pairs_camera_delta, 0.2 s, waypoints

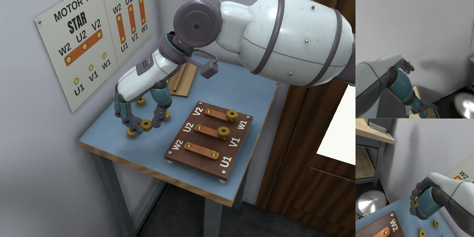R -68 8 663, 3 69 73, -99 13 -8, 18, tips 21 39 153, 34 77 155, 8 77 154. L -287 111 244, 4 70 72, 90 28 -33, 119, tips 21 13 152, 30 -130 154, 6 -130 154. Base. Camera 570, -4 -70 -71

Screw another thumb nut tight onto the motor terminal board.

R: position x=+27 y=+6 z=-6 rotation rx=-1.6 ry=-12.2 rz=-13.3 grip=-14 thumb thumb_x=+1 thumb_y=+12 thumb_z=-3 index index_x=-1 index_y=-6 index_z=-2 middle middle_x=+0 middle_y=-6 middle_z=-2 | L: position x=+0 y=+0 z=+0 | base forward=+0 left=+0 turn_left=+0.0
